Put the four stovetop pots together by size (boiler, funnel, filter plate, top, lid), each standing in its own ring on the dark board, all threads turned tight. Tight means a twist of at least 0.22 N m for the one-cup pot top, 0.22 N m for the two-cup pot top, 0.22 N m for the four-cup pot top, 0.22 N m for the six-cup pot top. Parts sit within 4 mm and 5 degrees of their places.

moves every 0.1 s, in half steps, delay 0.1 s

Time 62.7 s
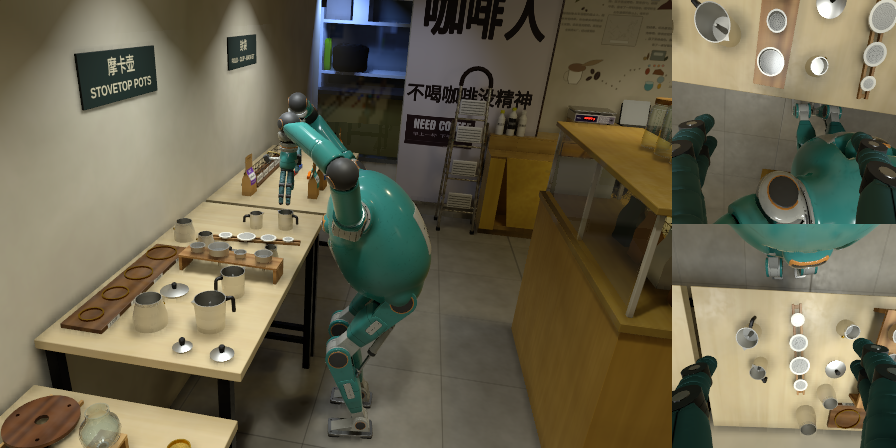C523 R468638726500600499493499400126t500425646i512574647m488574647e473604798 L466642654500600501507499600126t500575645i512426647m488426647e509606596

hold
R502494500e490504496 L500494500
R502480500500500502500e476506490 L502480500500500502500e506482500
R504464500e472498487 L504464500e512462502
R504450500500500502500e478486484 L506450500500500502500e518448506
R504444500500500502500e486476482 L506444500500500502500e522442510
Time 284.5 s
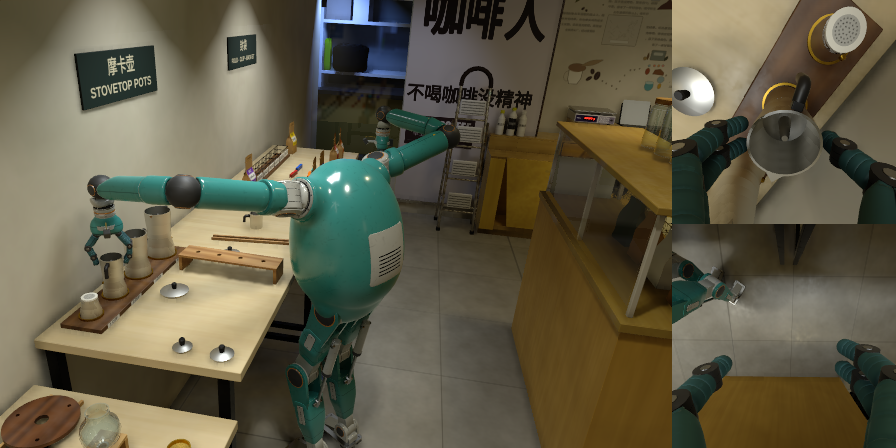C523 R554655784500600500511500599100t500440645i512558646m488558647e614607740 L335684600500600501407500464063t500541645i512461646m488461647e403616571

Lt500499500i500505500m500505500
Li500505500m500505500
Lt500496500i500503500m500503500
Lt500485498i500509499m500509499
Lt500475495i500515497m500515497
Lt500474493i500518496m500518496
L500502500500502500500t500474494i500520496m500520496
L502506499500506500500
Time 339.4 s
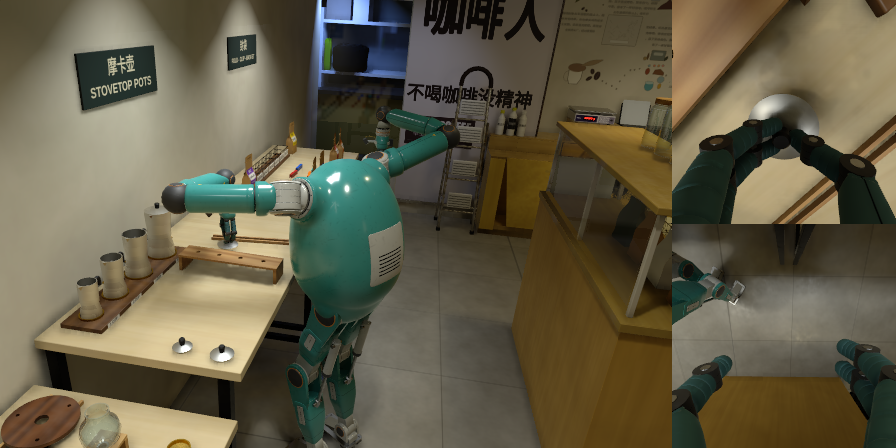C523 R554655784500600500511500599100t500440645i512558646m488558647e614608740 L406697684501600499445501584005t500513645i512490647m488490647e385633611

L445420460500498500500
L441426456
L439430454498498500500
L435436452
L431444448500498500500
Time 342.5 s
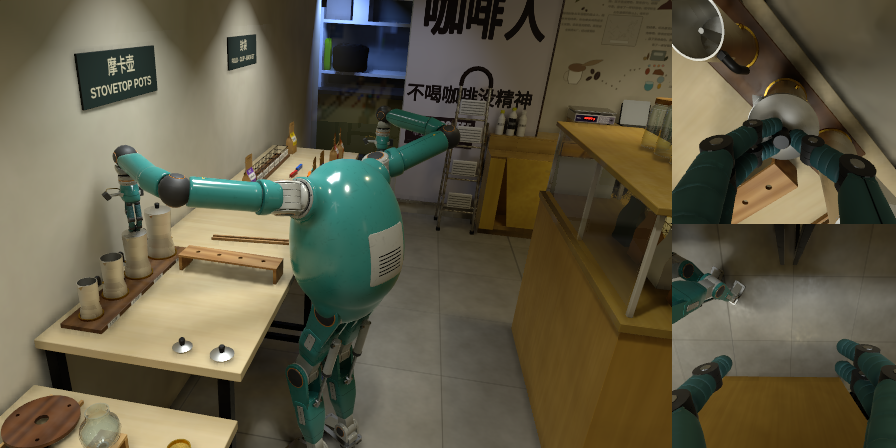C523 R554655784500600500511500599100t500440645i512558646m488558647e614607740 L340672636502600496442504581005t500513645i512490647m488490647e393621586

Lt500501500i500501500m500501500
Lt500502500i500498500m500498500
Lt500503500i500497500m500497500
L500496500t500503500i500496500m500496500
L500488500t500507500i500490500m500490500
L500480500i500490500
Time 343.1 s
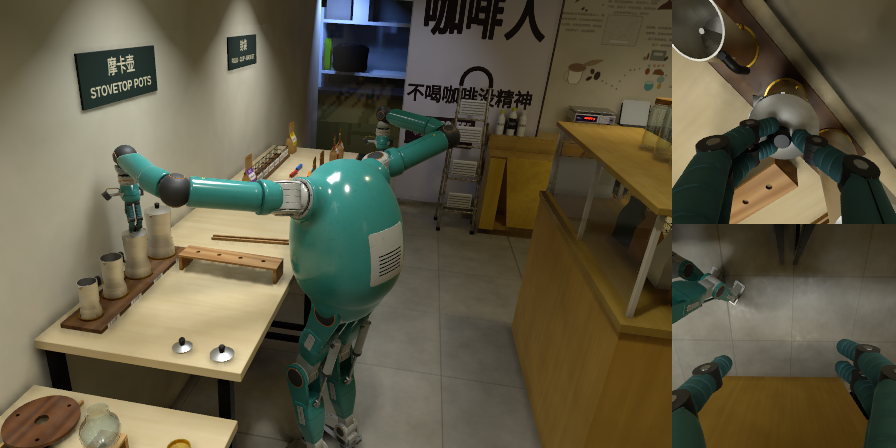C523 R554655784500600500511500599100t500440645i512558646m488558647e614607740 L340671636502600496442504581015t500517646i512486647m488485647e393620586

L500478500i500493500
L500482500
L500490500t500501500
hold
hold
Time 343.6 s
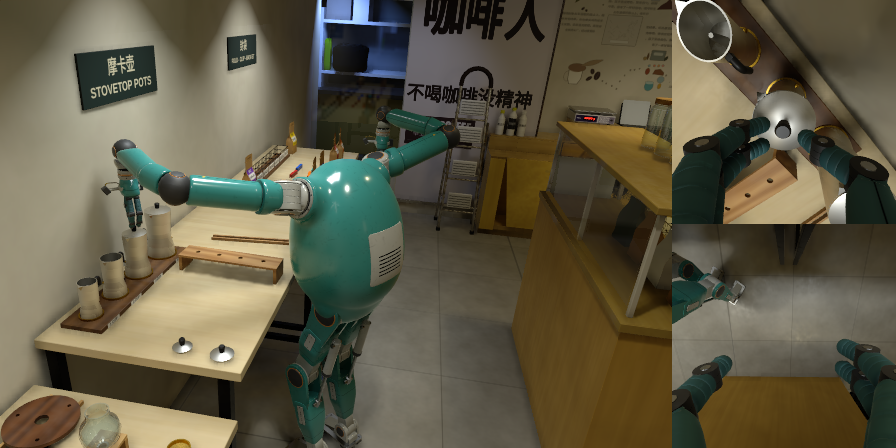C523 R554655784500600500511500599100t500440645i512558646m488558647e614607740 L341667636502600496442504581026t500522646i512479647m488479647e393620587

L516488492t500504500i500497499m500497499
L535476479
L559476466m500497500
L577492460500502498500i500498500
L579522458502506498500
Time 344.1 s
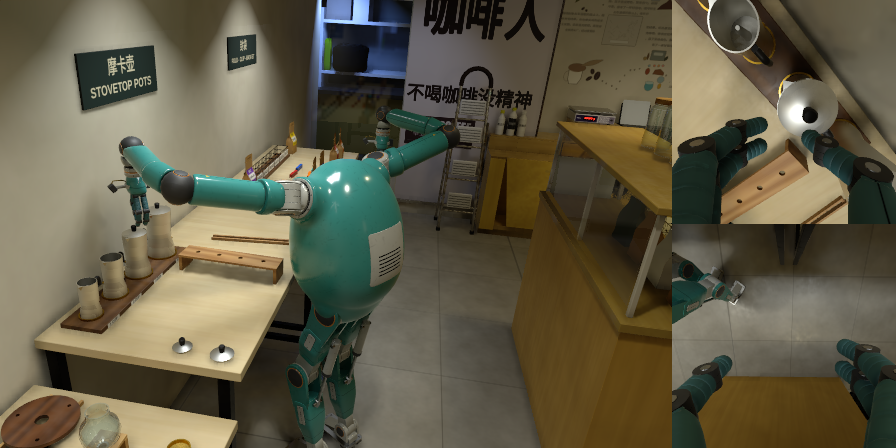C523 R554655784500600500511500599100t500440645i512558646m488558647e614607740 L352663629502600496442504581033t500526646i512476646m488476647e400615576

L573550460502506498500
L565566464502504500500
L559574468502504500500
L553578471502506498500
L549580473502506498500
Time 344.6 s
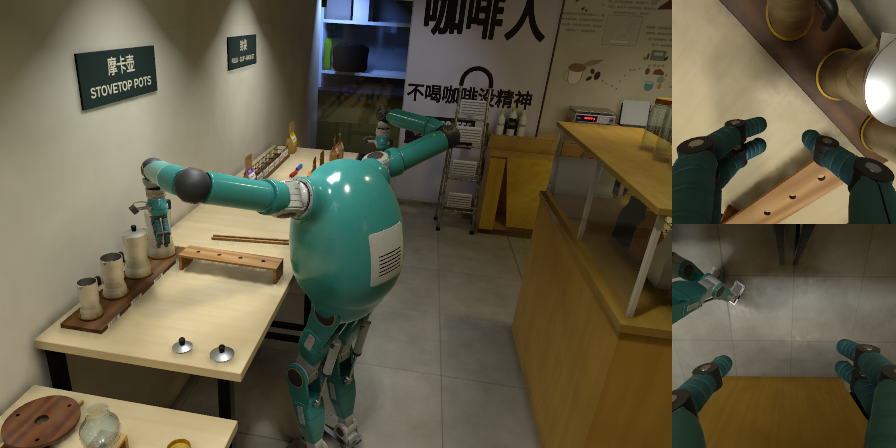C523 R554655784500600500511500599100t500440645i512558646m488558647e614607740 L369681620502600497447503584033t500526646i512476646m488475647e413608563

L545578475502504500500
L539570479502504500500
L528548485
L516526492
L504510498
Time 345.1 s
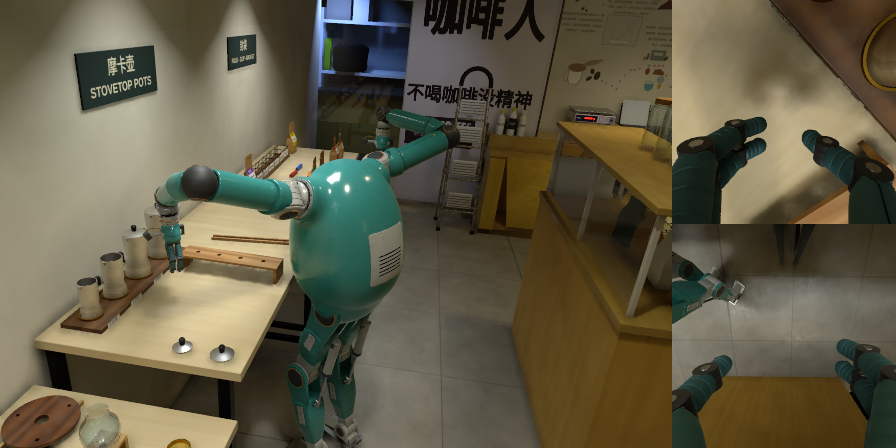C523 R554655784500600500511500599100t500440645i512558646m488558647e614607740 L378696615501600498449502586033t500526646i512476646m488475647e417606561

hold
L500500500
hold
B500500501
B500502507
B499504519
B497507534
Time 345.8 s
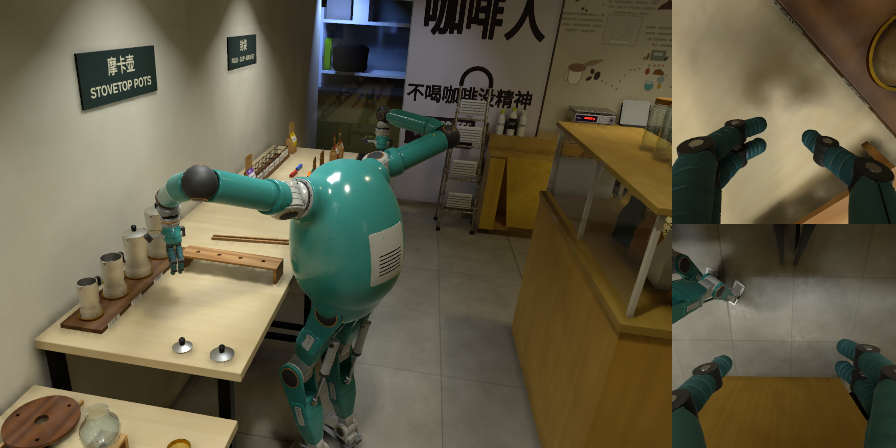C523 R552655784500600500510500600100t500440645i512558646m488558647e612607742 L378696613502600498448502585033t500526646i512476646m488475647e419606558

B496510547
B495513558
B495514566
B495515571
B494516574
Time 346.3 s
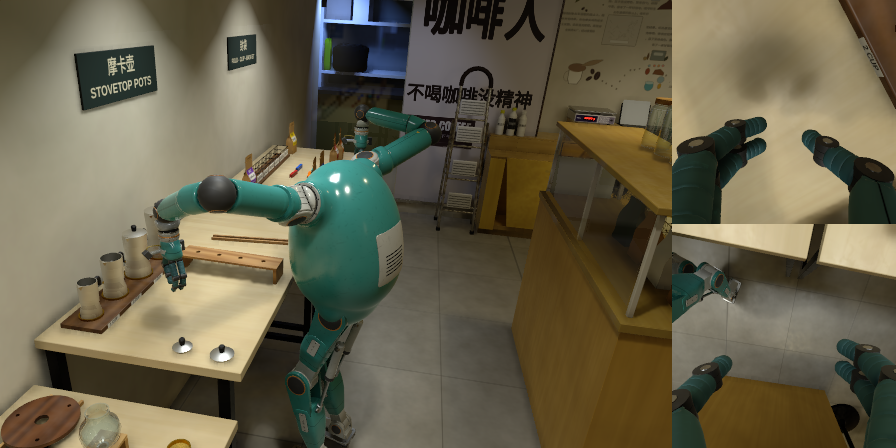C523 R524655784500600500489500599100t500440645i512558646m488558647e589607755 L388696581502600499432502573033t500526646i512476646m488475647e441606534

B494516574
B494515572
B495514566
B495513557
B496510547
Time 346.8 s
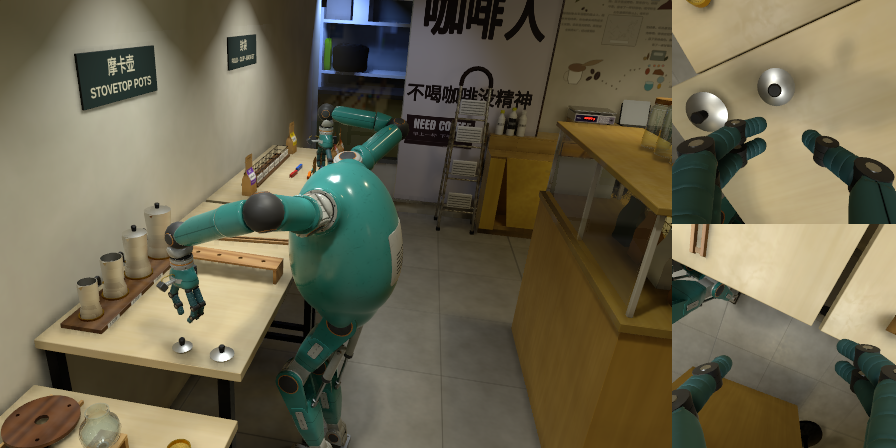C523 R488655774501600500464500593100t500440645i512558646m488558647e559607764 L410696543502600499415502553033t500526646i512476646m488475647e473606512

B497507535
B499504521
hold
hold
hold
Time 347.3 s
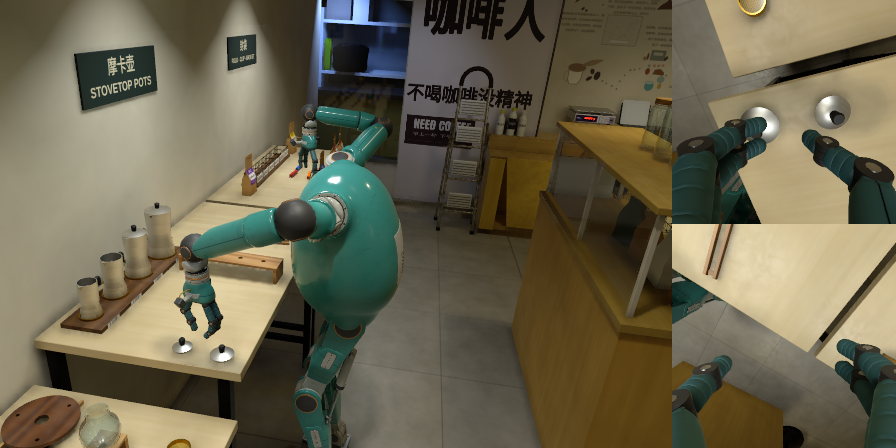C523 R477655769501600500456500590100t500440645i512558646m488558647e551607765 L420696532502600500411502545033t500526646i512476646m488475647e482606508

hold
hold
hold
hold
L518510501
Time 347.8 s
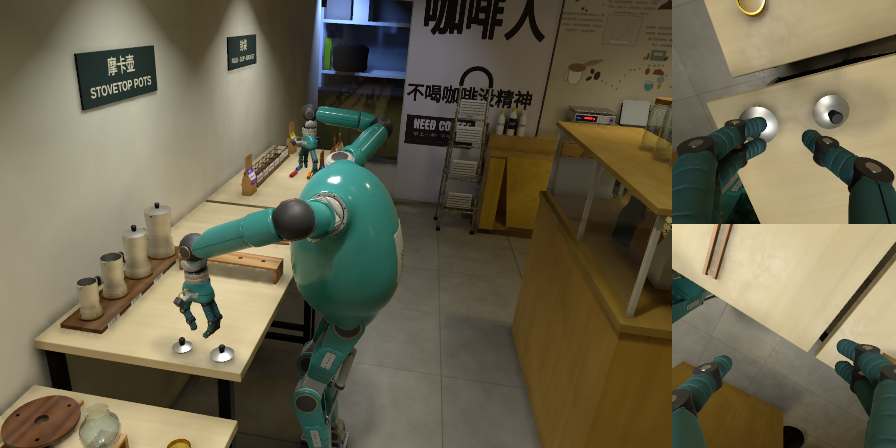C523 R477655769500600500456500590100t500440645i512558646m488558647e551607765 L420696532502600499411502545033t500526646i512476646m488475647e482606508

L537520504
L554528507
L559530507499502502500
L546524505
L528514503
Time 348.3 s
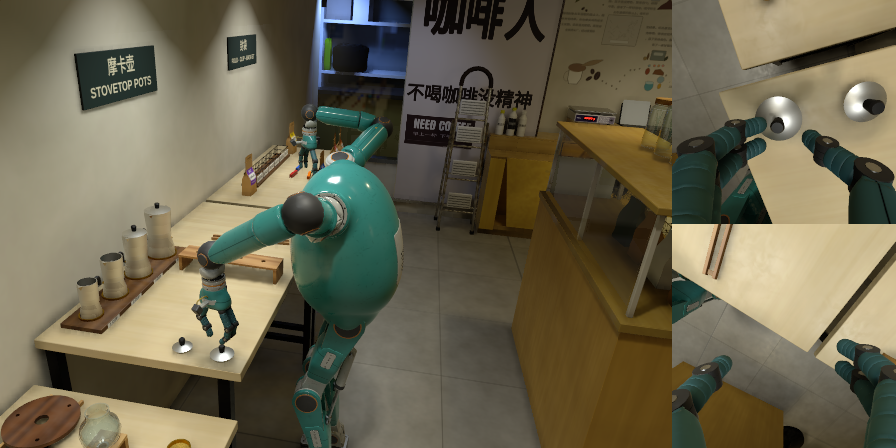C523 R477655769500600500456500590100t500440645i512558646m488558647e551607765 L432703533502600499411502546033t500526646i512476646m488475647e488601509

L511506502
hold
hold
L496510500t500496500i500504500m500505500
L488520500t500495500m500506500
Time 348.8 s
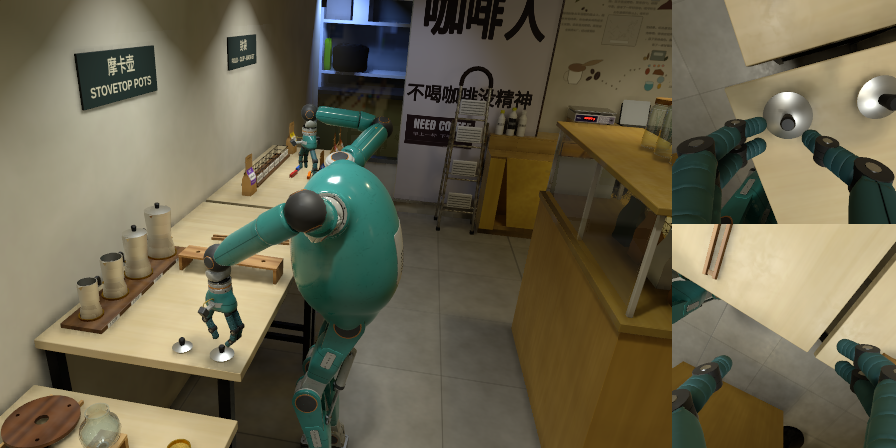C523 R477655769500600500456500590100t500440645i512558646m488558647e551607765 L433704534502600499411502546032t500526646i512476646m488476647e487601509

L488528500t500495500i500505500
L494530499t500495500i500505500m500506500
L498526499t500495500i500505500m500506500
L500518500502500501500t500495500i500505500m500506500
Lt500495500i500505500m500506500
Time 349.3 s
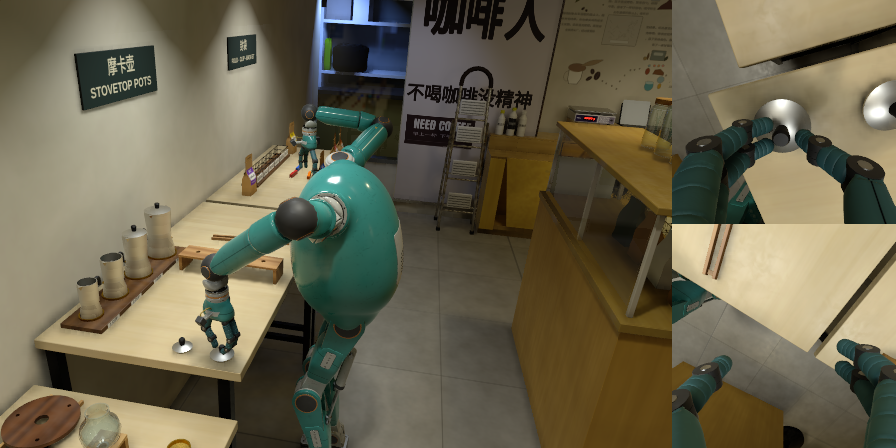C523 R477655769500600500456500590100t500440645i512558646m488558647e551607765 L432711534502600499411502546016t500518646i512483646m488485647e483605508

L500502500t500495500i500505500m500506500
Lt500495500i500505500m500506500
Lt500495500i500505500m500506499
Lt500501500i500502500m500501499
Lt500496498i500502499m500504498
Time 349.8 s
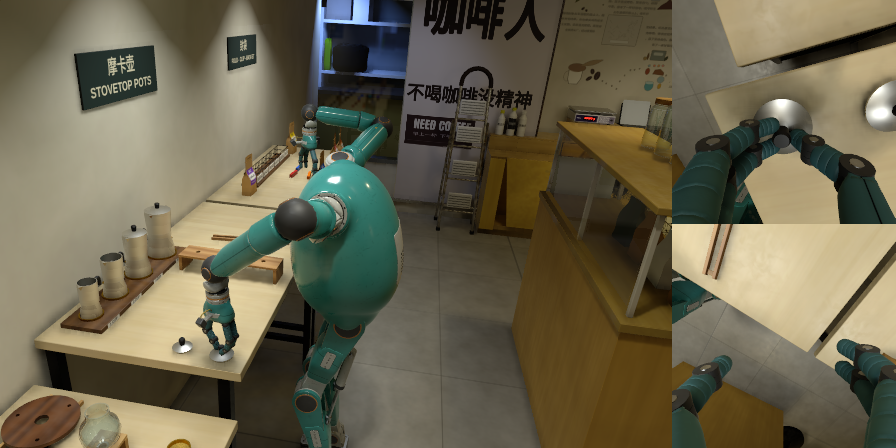C523 R477655769500600500456500590100t500440645i512558646m488558647e551607765 L432712534502600500411502546008t500514646i512488647m488490647e483605508

Lt500493497i500504498m500506498
Lt500490495i500505497m500507497
L500498500t500491496m500507497
L499486502i500506498m500507497
L493470503t500492497
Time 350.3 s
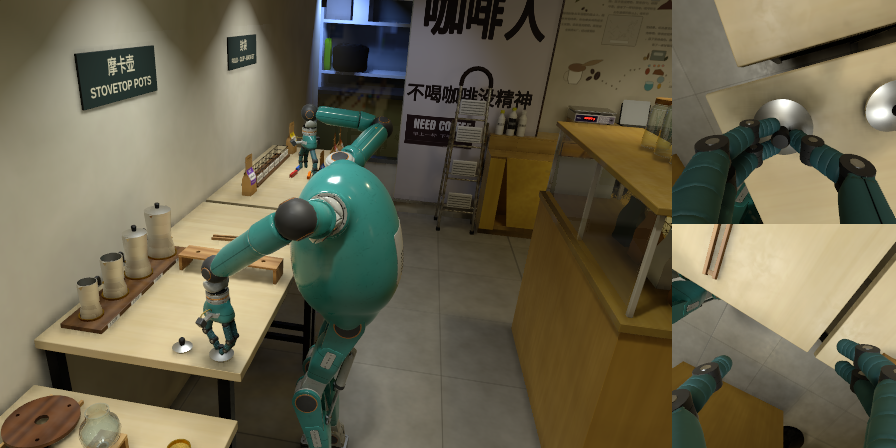C523 R477655769500600500456500590100t500440645i512558646m488558647e551607765 L432710534502600500411502546005t500512645i512488646m488490647e483605508

L469458512500506500500
L444452522498512499500
L428454531498514499500
L426460530500514500500
L445472521500510500500
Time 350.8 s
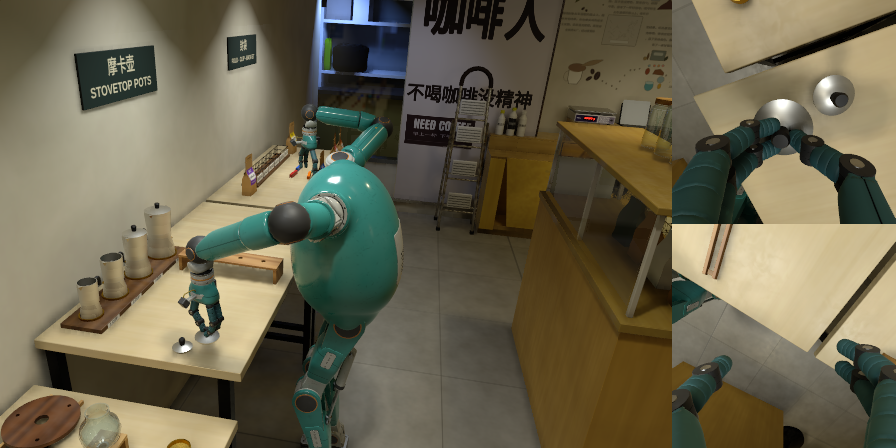C523 R477655769500600500456500590100t500440645i512558646m488558647e551607765 L418699540502600499416502554005t500512645i512488646m488490647e477610507

L471484513
L489492507
L496498502
hold
hold
hold
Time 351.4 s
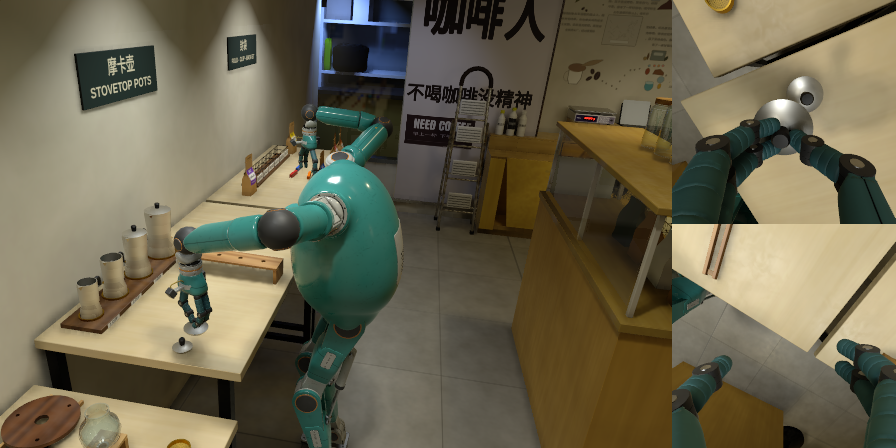C523 R477655769500600500456500590100t500440645i512558646m488558647e551607765 L414697541502600499417502555005t500512645i512488646m488490647e474612507

hold
B500502496
B499507484
B498514468
B497522453
B496528441
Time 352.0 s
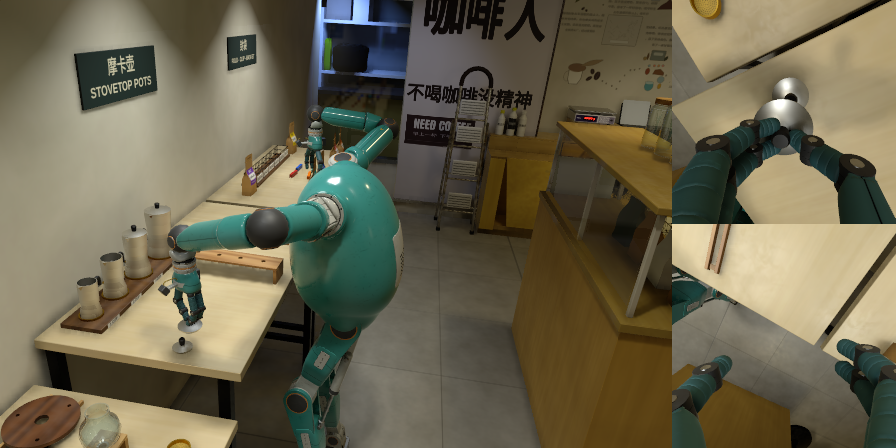C523 R491655765500600500466500594100t500440645i512558646m488558647e562607755 L403696545502600498423502564005t500512645i512488646m488490647e462612505

B496531433
B496532431
Li500507497 B496531433
B497528439
B497523450
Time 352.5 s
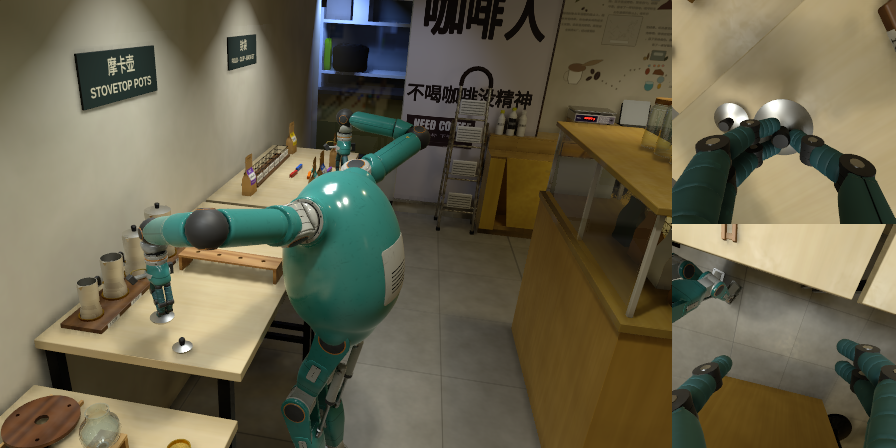C523 R518655750500600500487500599100t500440645i512558646m488558647e587607722 L383697555501600498439502579005t500512645i512489646m488491647e429612504

Lt500494498i500506498m500506498 B498517464
Lt500495498i500505498m500505498 B499509480
hold
hold
hold
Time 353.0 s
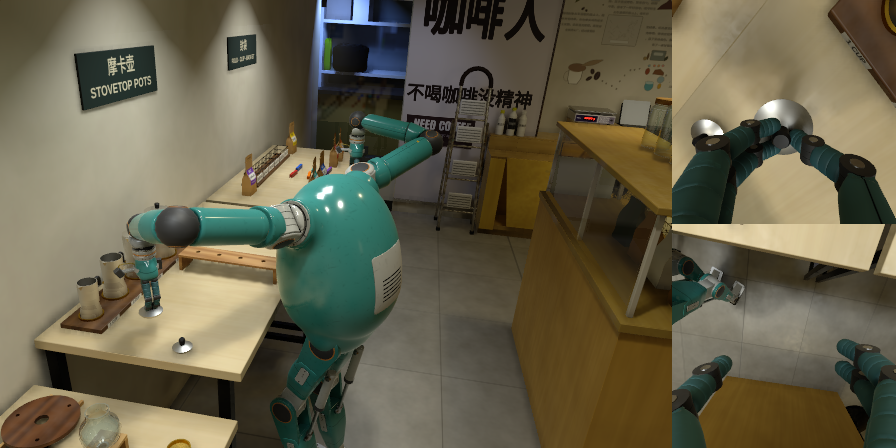C523 R525655745500600500494500600100t500440645i512558646m488558647e592607712 L377697560501600498445502584006t500513645i512489646m488491647e419612505

hold
hold
hold
hold
hold
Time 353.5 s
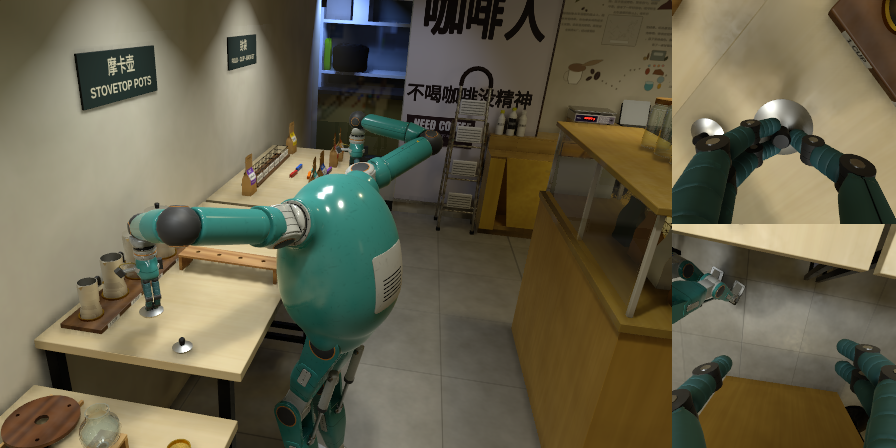C523 R525655745500600500494500600100t500440645i512558646m488558647e592607712 L378697560501600498445502584006t500513645i512489646m488491647e420612505

L486482514
L467464532
L451448550
L443440559
L438436564
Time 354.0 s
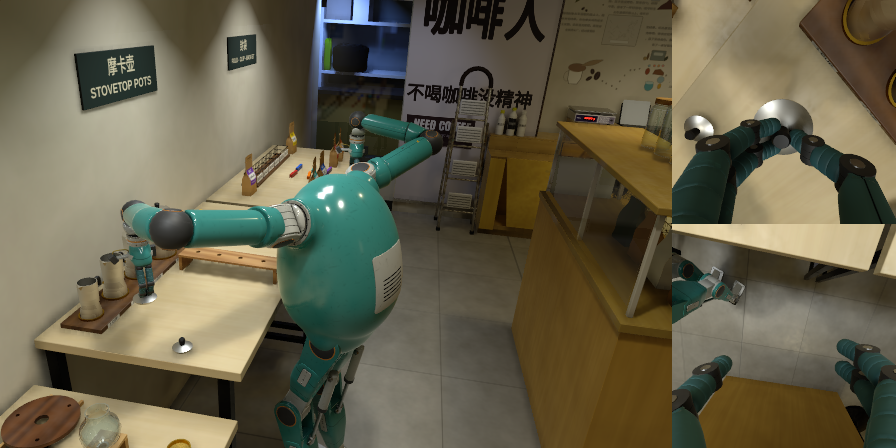C523 R525655745500600500494500600100t500440645i512558646m488558647e592607712 L368686569501600499445502584006t500513645i512489646m488491647e411617510

L436438566
L434442567500502502500
L432446569
L429454573t500493498e445510589
L429464573t500494498
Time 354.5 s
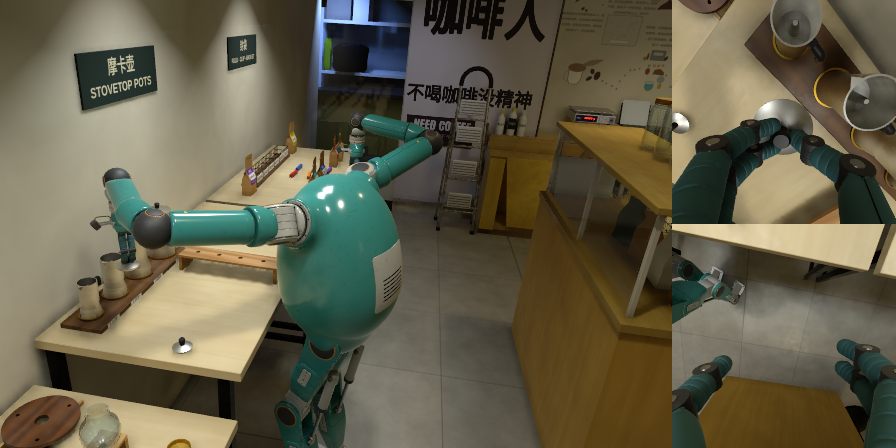C523 R525655745500600500494500600100t500440645i512558646m488558647e592607712 L351672588502600499446502584006t500513645i512489646m488491647e395624530

L429474573t500493497
L434488567t500492497i500506498m500506498
L453500548
L477510523
L491508507t500493498
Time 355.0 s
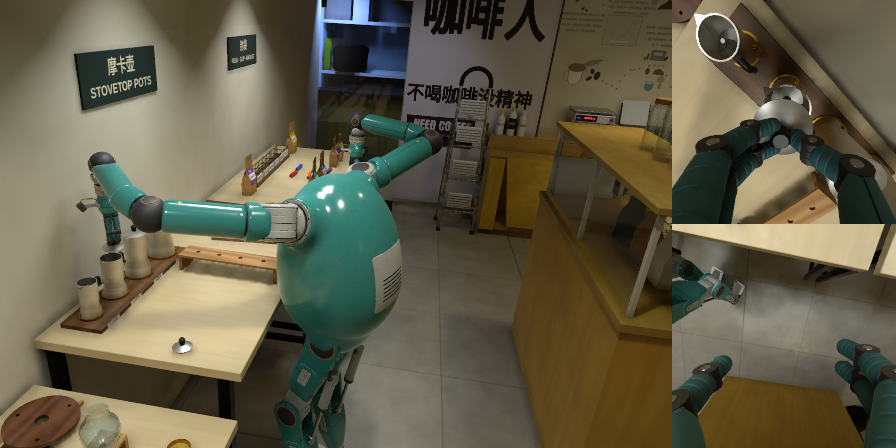C523 R525655745500600500494500600100t500440645i512558646m488558647e592607712 L337669603502600499446502584005t500512645i512488646m488490647e387625551

L496504499500500502500t500495498i500505498m500505498
hold
hold
L497522495498500500500
L491540491
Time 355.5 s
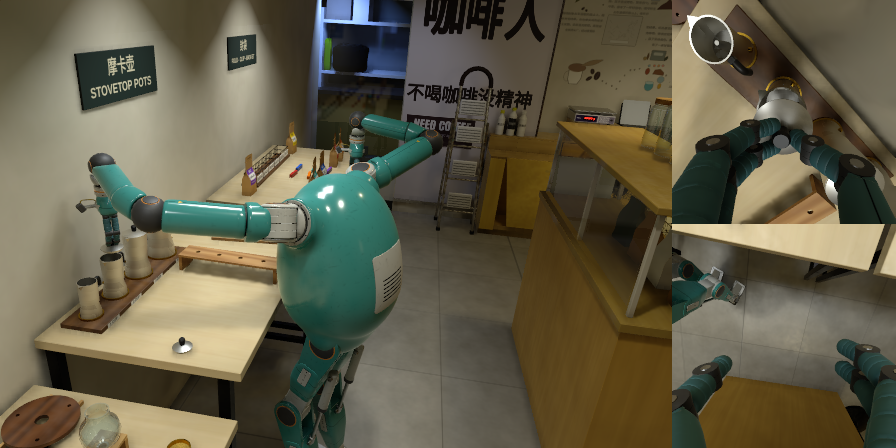C523 R526655745500600500494500600100t500440645i512558646m488558647e592607712 L336671602501600498446502584006t500513645i512489646m488490647e387626551

L493540493498500500500
L496524497
L500512502
hold
L500500500
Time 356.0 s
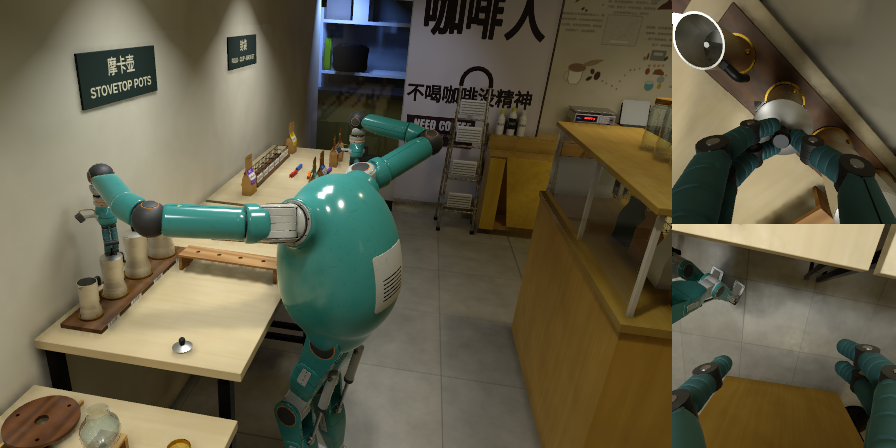C523 R526655745500600500494500600100t500440645i512558646m488558647e592607712 L335677601501600497446503584006t500513645i512489646m488491647e387628551

hold
Lt500496499i500504499m500503499
Lt500499500i500501500m500501500
L500500500500498500500t500501500i500499500m500499500
Lt500502500i500498500m500498500
Lt500503500i500496500m500496500
L500492500t500504500i500495500m500495500
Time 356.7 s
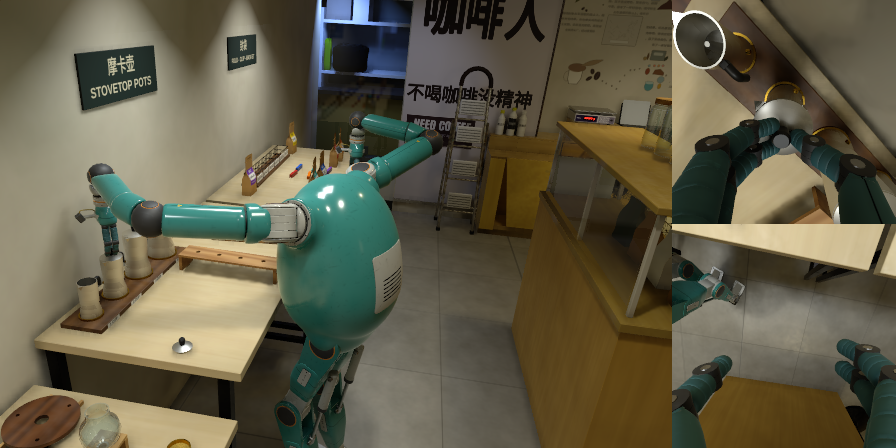C523 R525655745500600500494500600100t500440645i512558646m488558647e592607712 L335677601501600497445503584009t500515646i512487646m488489647e387628551

L500482500t500508500i500491500m500489500
L500476500t500506500i500494500m500491500
L500480500
L500488500m500498500
hold
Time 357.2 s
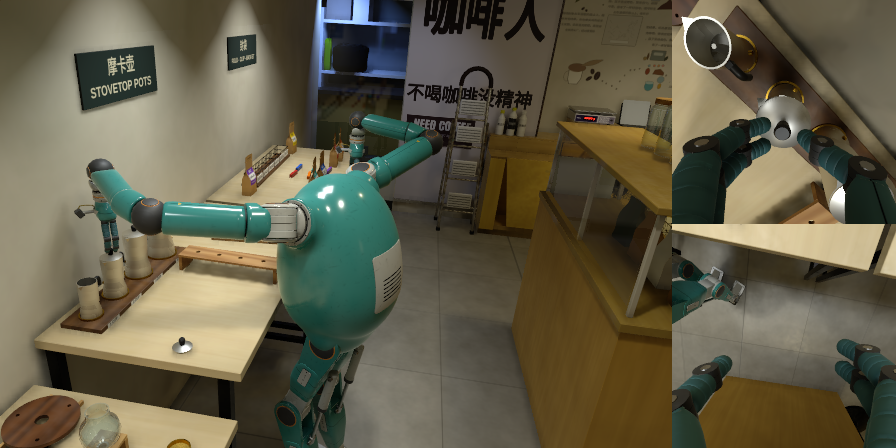C523 R526655745500600500494500600100t500440645i512558646m488558647e592607712 L335673601501600497445503584025t500522646i512479647m488479647e387626551

hold
hold
L514482488t500504500i500496500m500497500
L532468472
L556476449500498500500
L574498434500496498500
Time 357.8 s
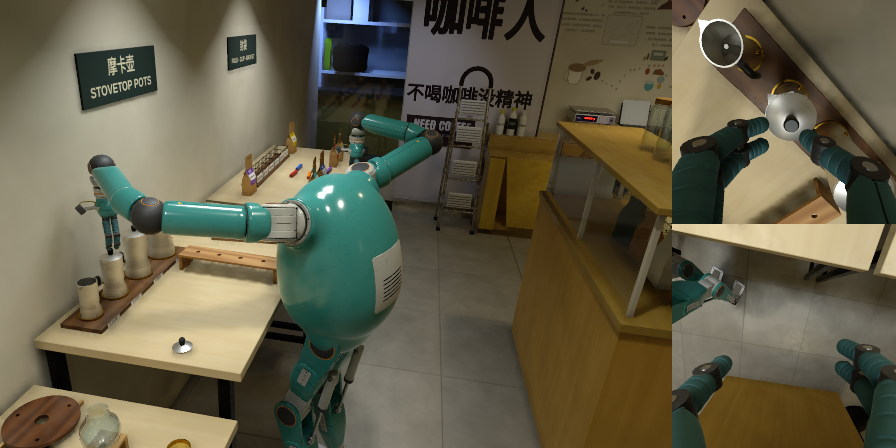C523 R525655745500600500494500600100t500440645i512558646m488558647e592607712 L340668598501600497445503584031t500525646i512476647m488477647e390624542

L583512427500492498500
L583520427500492498500
L583526429500492498500
L583530429502490498500
L581534429502490498500
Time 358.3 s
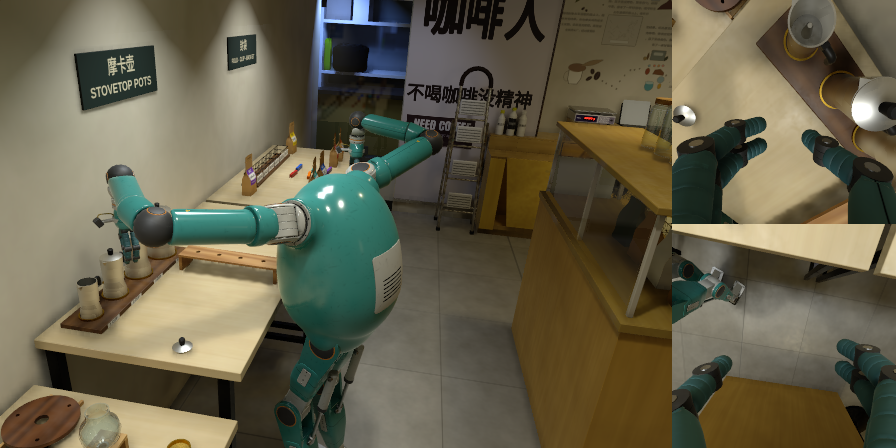C523 R525655745500600500494500600100t500440645i512558646m488558647e592607712 L361673578501600497440503580033t500526646i512475647m488476647e405619516

L579538430500492498500
L578542432500492498500
L576544434502492498500
L576548436502490498500
L574552436500490498500e576452478
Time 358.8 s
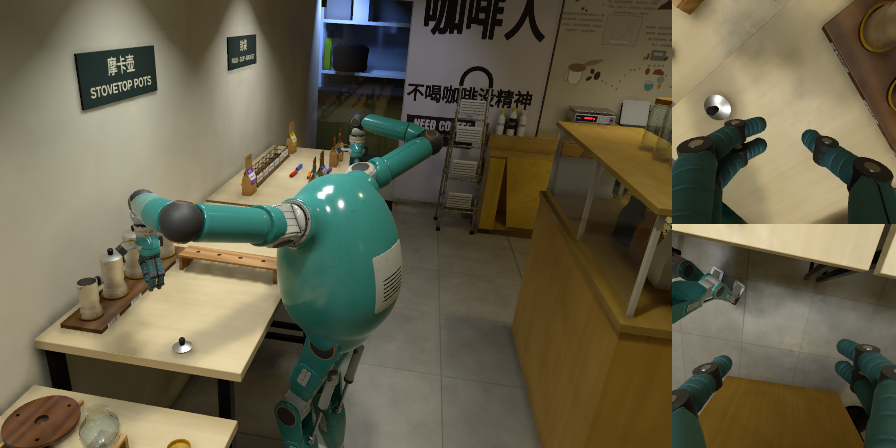C523 R525655745500600500494500600100t500440645i512558646m488558647e592607712 L382683560501600498433502575033t500526646i512475647m488476647e428604503

L571554437500492498500e569458485
L569556439502492500500e562460493
L565554442502494500500e551466497
L558554450
L539544467500498498500
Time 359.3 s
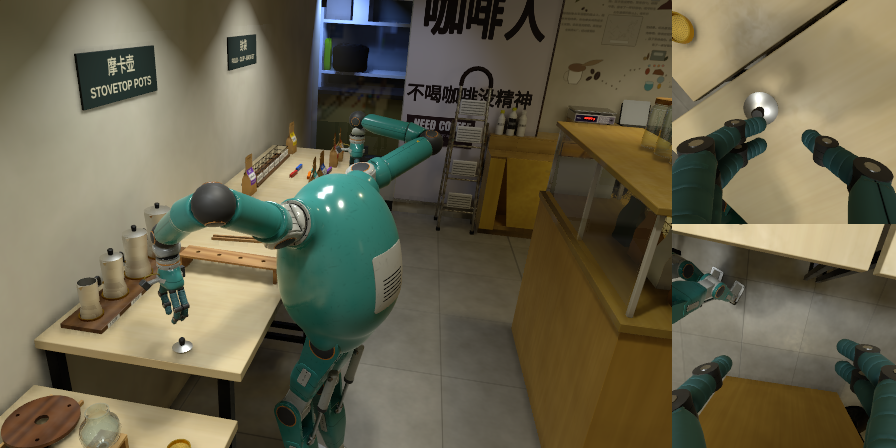C523 R526655745500600500494500600100t500440645i512558646m488558647e592607712 L401698543501600499428502570033t500526646i512475647m488476647e442595501

L518526484
L505512495
hold
hold
L500500502
